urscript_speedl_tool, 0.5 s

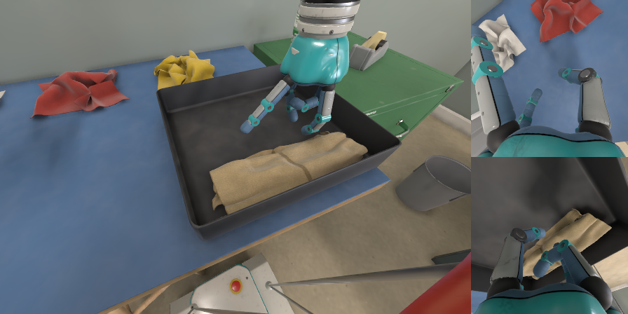R 110 200 236, 5 99 -11, 33 -12 -94, 23, tips 0 -18 123, -17 0 79, 0 18 123, -99 0 106. L -375 95 193, -20 88 43, 75 -15 64, 40, tips 0 27 123, 96 0 108, 0 -27 123, -96 0 108. Base. Head -26 52. Camera 253, 0 78 62, 100 0 0

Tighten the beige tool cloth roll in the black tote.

speedl(in_tool([0.061, 0.004, 0.002, 0.08, -0.01, 0.11]), a=5) # right
rq_move(209) # right
set_thumb([0.000, 0.000, 0.000]) # right
set_index([0.000, 0.000, 0.000]) # right
set_middle([0.000, 0.000, 0.000]) # right
set_ring([0.000, 0.000, 0.000]) # right
speedl(in_tool([0.000, 0.000, 0.000, 0.00, 0.00, 0.00]), a=5) # left
rq_move(173) # left
set_thumb([0.000, 0.000, 0.000]) # left
set_index([0.000, 0.000, 0.000]) # left
set_middle([0.000, 0.000, 0.000]) # left
set_ring([0.000, 0.000, 0.000]) # left
set_base([0.000, 0.000, 0.000])
set_head([0.00, 0.00])
